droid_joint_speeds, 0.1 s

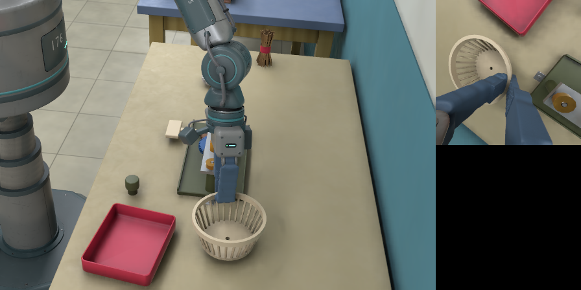R joints 30 65 78 -27 28 -21, 608 -391 60, 7 -28 -96, -24 93 -29, 4. Torso joints 256. Camera 656 -1173 771, -7 80 -60, 99 12 5

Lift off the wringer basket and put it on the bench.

[-0.01, 0.06, -0.09, 0.04, 0.08, -0.05, 1.00, 0.000]
